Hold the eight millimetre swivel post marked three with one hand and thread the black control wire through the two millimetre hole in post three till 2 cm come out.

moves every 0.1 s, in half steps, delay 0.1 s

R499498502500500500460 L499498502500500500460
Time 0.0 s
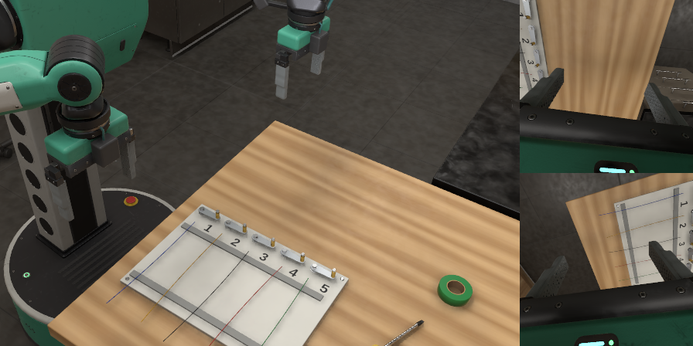C541 R446654415500600500561500579110e354613404 L527657502500600500561500579110e540616593

R509504506500506500460 L496504494503492503460
R523512511502516501460 L494514483507480509460
R541524516501526503460 L489526468509468516460
R557534520503536503465 L488534454510456523460
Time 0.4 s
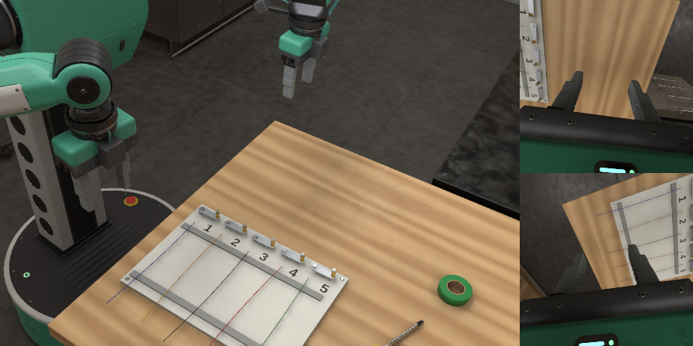C541 R450657417499600501569500572037e359613404 L525660498493600504550501587041e540618588

R564540523503542503500 L485538447511448528476
R565542526504542501500 L483538446510446530500
R563540525502542501500 L483538446505446530500
R561542524502542501500e567504505 L483540446503448529500e494538467
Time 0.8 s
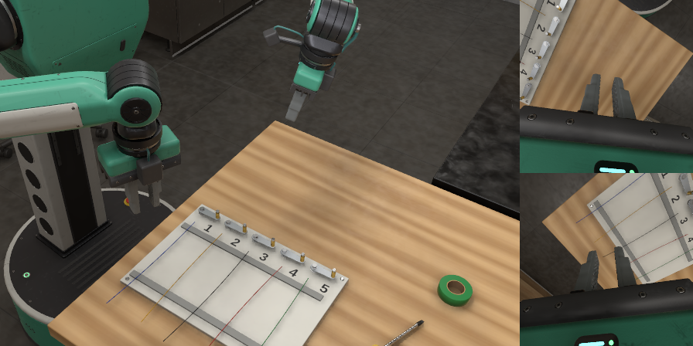C541 R465666422497600504588500547022e374614404 L522669486469595503512500599017e539625577

R561544524504542501500e568508508 L483542446499448530500
R560546524504542500500e564514508 L483542444496446531500
R560548524504542500500e561520509 L488544444493446529500
R558550523504542500500e558522510 L488546444491446529500
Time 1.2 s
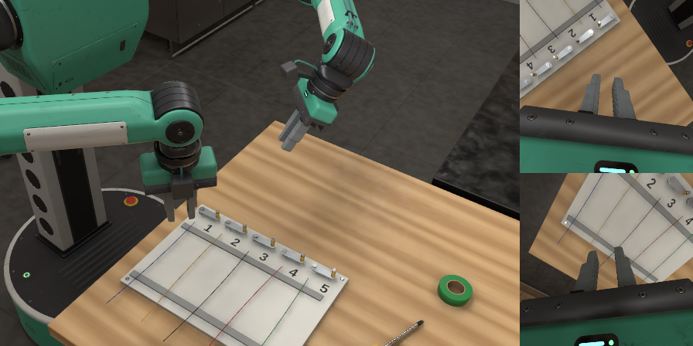C541 R478677426498600508599501517022e387616405 L519679473451586486473500596017e539635574

R556554522504542500500e556524511 L489546446486446529500
R553556519503542497500 L492546450483446528500
R549558517503542497500 L495550453480446524500
R545562518503542499500 L494554455478446523500
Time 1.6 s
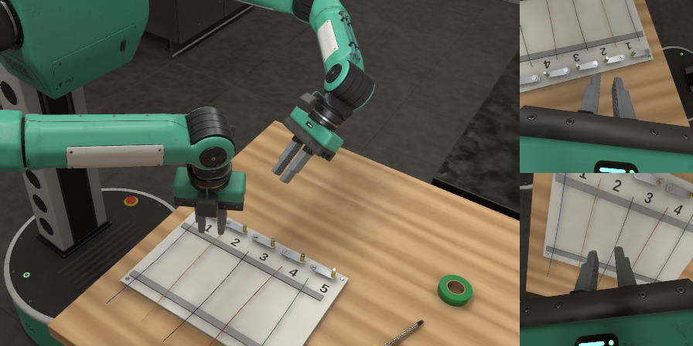C541 R490689430501599512599500485022e397622407 L518690462446572457437499578017e539648578

R539568515503542497500 L498556461477446521500
R532572513503542497500 L500558468474446518500e494558543
R520564508503538497500 L503550477475452514500
R511548504503528497500 L503538488481464510500
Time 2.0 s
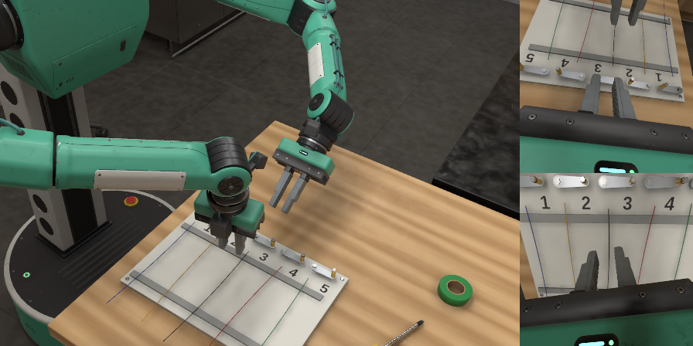C541 R497704433506599513590501456022e403629409 L518702454459555427413499549017e538660587

R502530501501518498500 L501522496487478506500
L498508499
L497500501498498499500
hold
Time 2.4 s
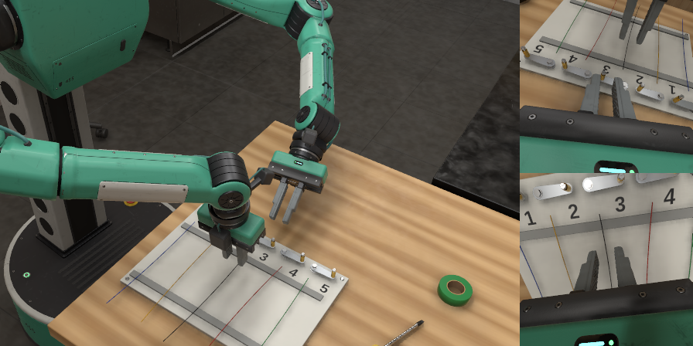C541 R497709433507599513586500449022e404631409 L518705454465550421408500540017e537663589

hold
R499498502
L499496502
R499496504 L499494504
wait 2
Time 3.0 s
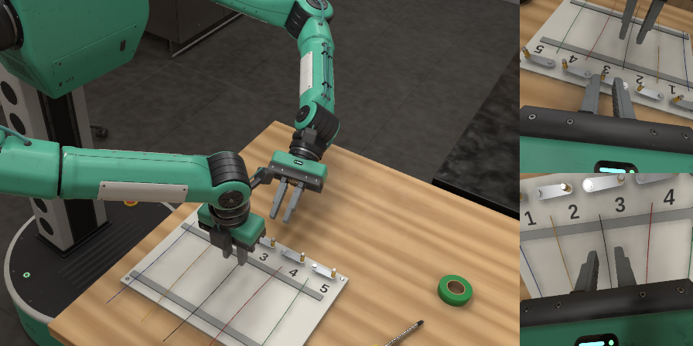C541 R497708433507599513586500449022e404631409 L518705454465550421408500540017e537663590

R497498501 L497498501
hold
R497502501 L496500499
R497514503501500498500 L493510484
R497528503501502498500 L489522472
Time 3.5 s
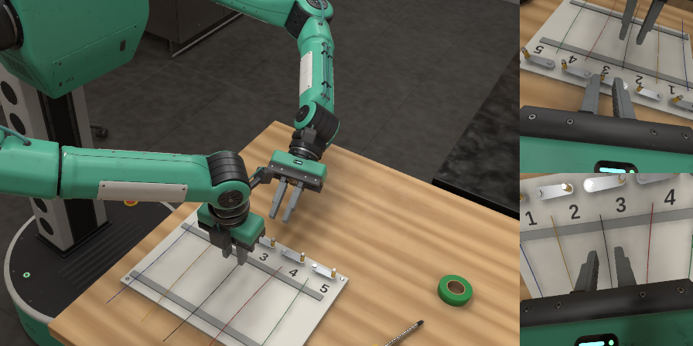C541 R497709433508599513586500449022e403632409 L518706453465550421408500540017e537664588

R497532501 L487526467500498500500
R499526502500502500500 L489524472
R499520502 L492518482
R497514501 L494512489
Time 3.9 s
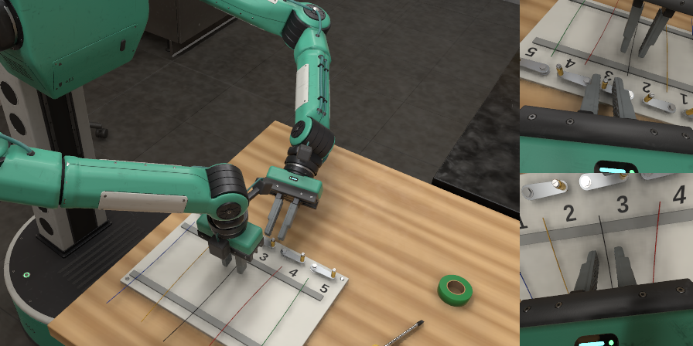C541 R497716433508599513585500448022e404635409 L516711446466550421408500540017e535667582

hold
hold
R499498502
R499498502500500500478 L499498502498500499483
hold
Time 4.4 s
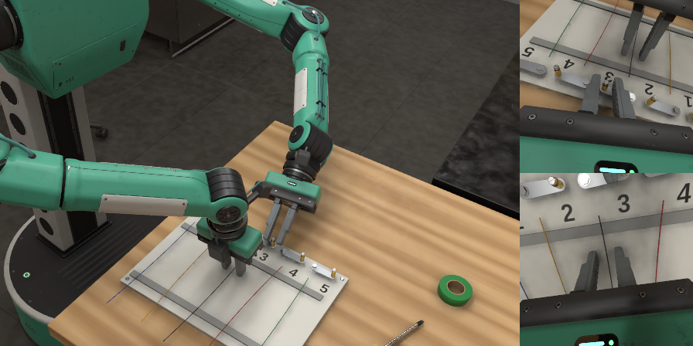C541 R497717433508599513585500448022e404636409 L515712446466550421408500539017e534668581

L499498502500500500500
L497498501
hold
hold
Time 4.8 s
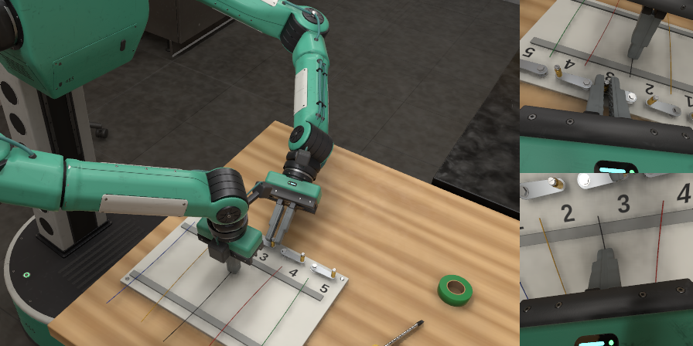C541 R497717433508599513585500448000e404636409 L516712446466550420408500539008e534668581

R499496502 L499498502500502500500
R502488501 L499498502500510500500
R506480500499500497500 L497498501500518500500
R522480498497502492500e511488504 L497496501500520500500
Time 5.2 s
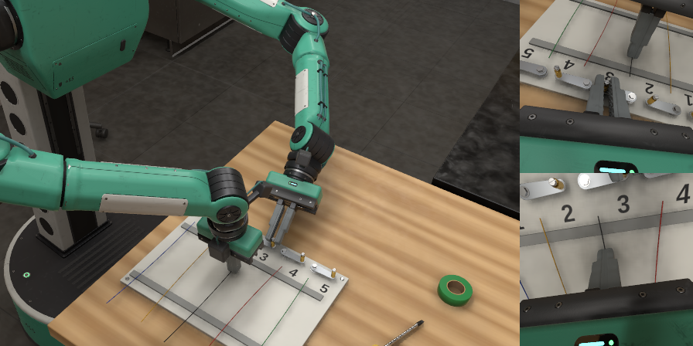C541 R497715433508599513585500448000e404635409 L516712446462550422410500544008e533670580

R533486498492504488500 L497496501500520500500
R536492501492504488500
R529498507495502491500
R519502507498500495500
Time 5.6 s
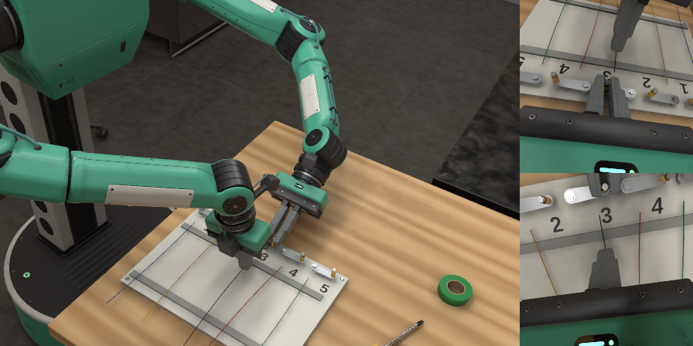C541 R504713433516598509584491446000e407633411 L516712446453550427416500554008e532672578

R510502508499500497500
R504500506
hold
hold
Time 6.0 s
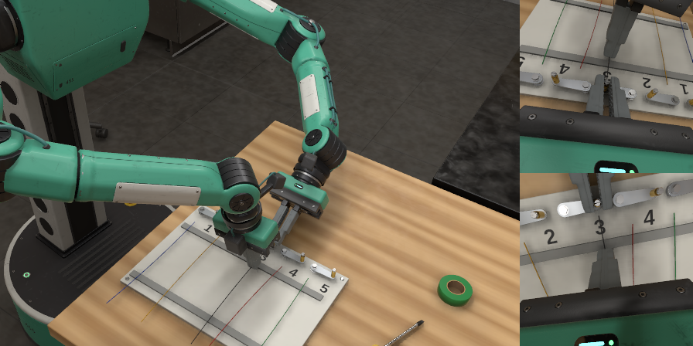C541 R507714434517598508584490446000e409634411 L515712446453550427416500554008e532672578

R501498503
R504498506
R503498508
R502498507
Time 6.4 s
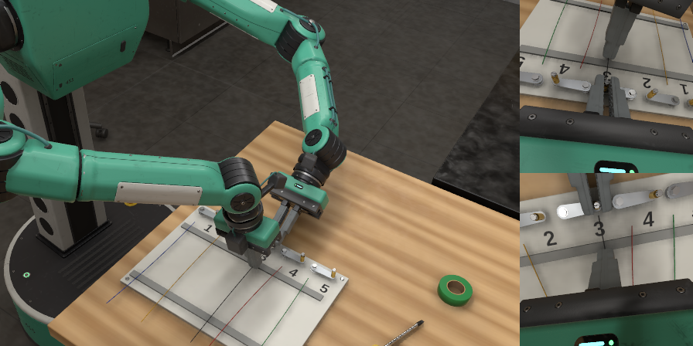C541 R507714435517598508584490446000e409634412 L515712446453550427416500554008e532672578

hold
hold
hold
hold
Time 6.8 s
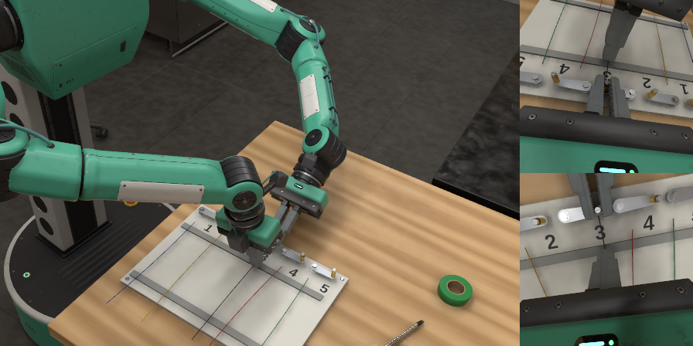C541 R508714435517598508584490446000e410634412 L515712446453550427416500554008e532672578

hold
R500498504
R502496505
R503496508
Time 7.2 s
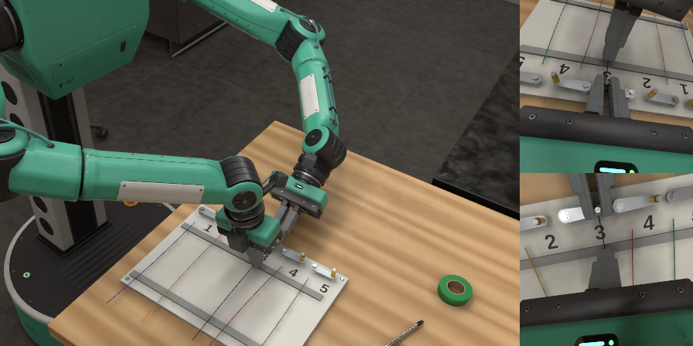C541 R508714436517598508584490446000e410634412 L515712446453550427416500554008e532672578

R503498508
R504498512
R507498516
R510498519
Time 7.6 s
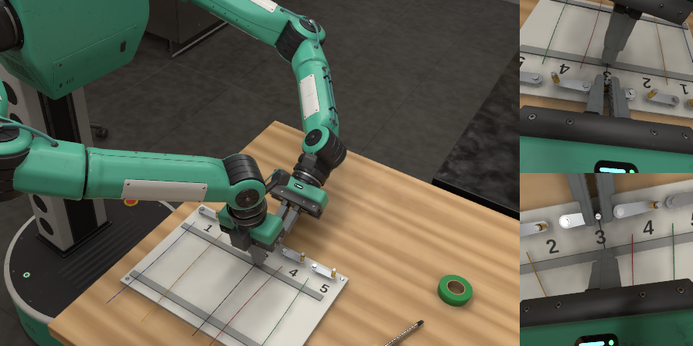C541 R509714437517598508584490446000e412634413 L515712446453550427416500554008e532672578

R511498522
R511498522
R510498519
R506498513
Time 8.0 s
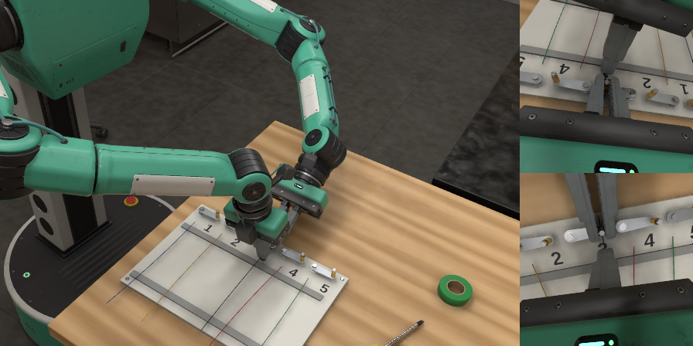C541 R512714441517598508584490446000e415634415 L515712446453550427416500554008e532672578

hold
hold
hold
hold
R497498501500500500520 L497496501498502499510
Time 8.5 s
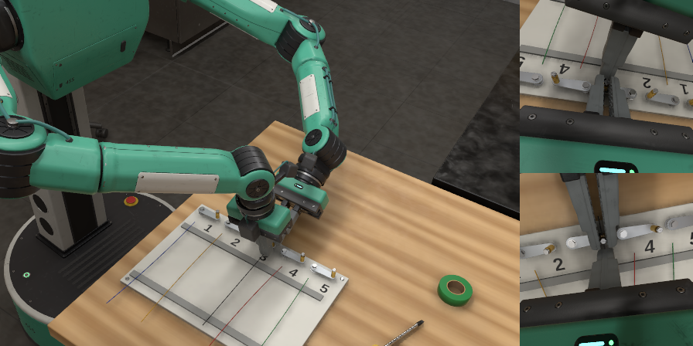C541 R512714442517598508584490446000e415634415 L515712446453550427416500554008e532672578

L497496501498502499509
hold
hold
R498496499 L500498504
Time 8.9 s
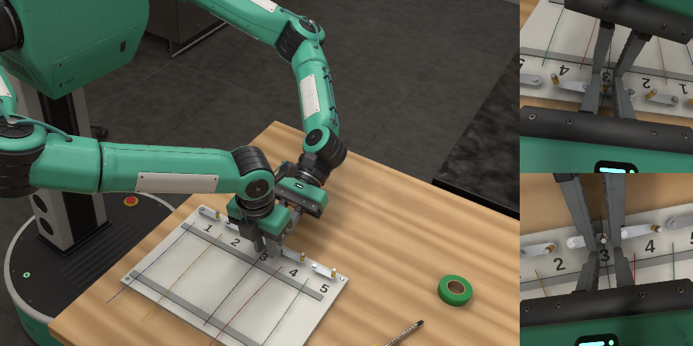C541 R512714442517598508584490446020e415634415 L515712446453550427416500554017e532672578

R497482497 L503486508
R492466493 L506470513
R486448486 L511452522e513472516
R483436478500500500530 L518444531502500501533
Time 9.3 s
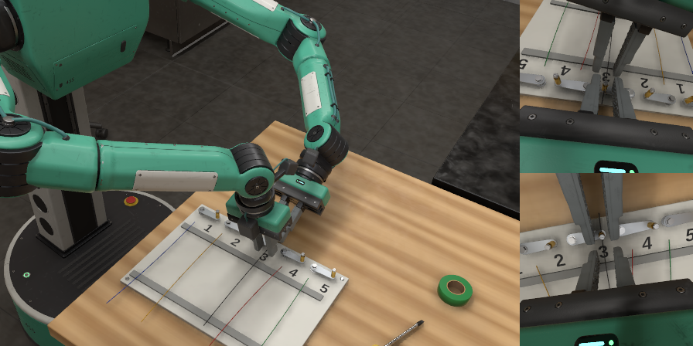C541 R511710441517598508584490446020e413631414 L516708447453550427416500554017e534669581

R479432472 L523440539
R476438467 L525446544500500500500
R478448470 L524454537
R482462476 L516468530
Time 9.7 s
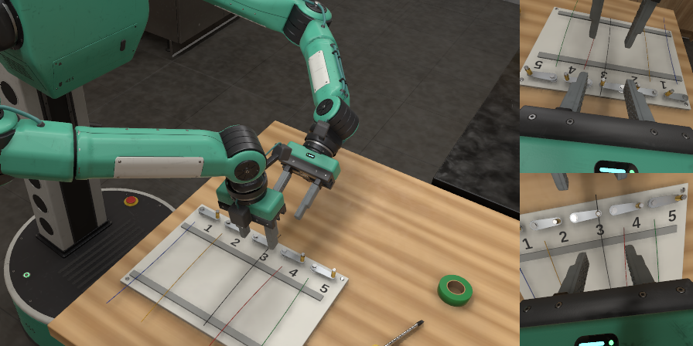C541 R507696434517598508584489446050e406625411 L522696455453550427416500554050e537663589

R488480487 L507484516
L502494505
hold
hold
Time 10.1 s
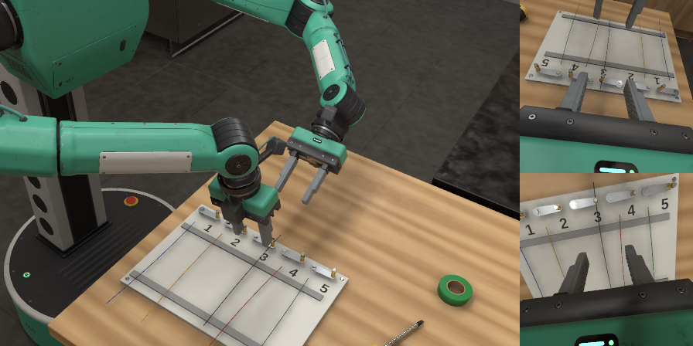C541 R505693432517598508584490446050e404624410 L524693458453550427416500554050e537662591

hold
hold
hold
hold
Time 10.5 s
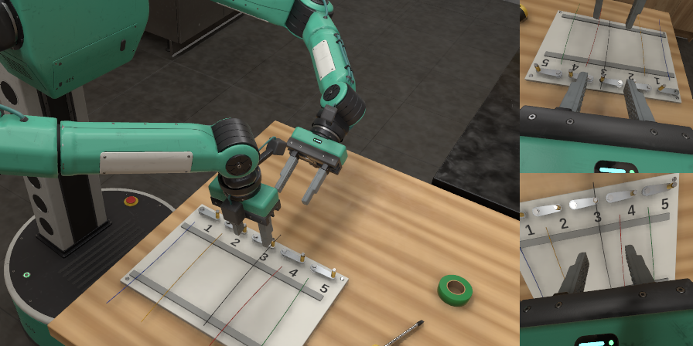C541 R505693432517598508584490446050e405624410 L524693458453550427416500554050e537662591

hold
hold
hold
hold
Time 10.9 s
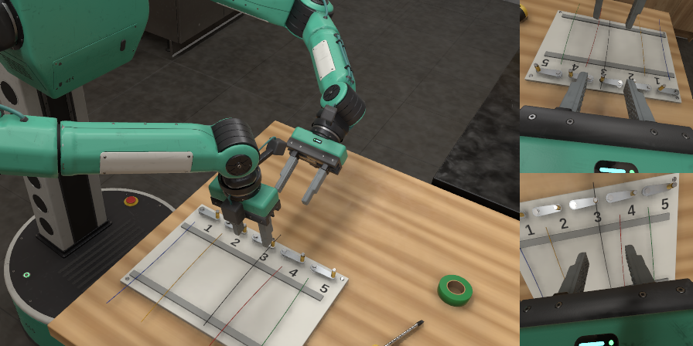C541 R505693432517598508584490446050e405624410 L524693458453550427416500554050e537662591

done
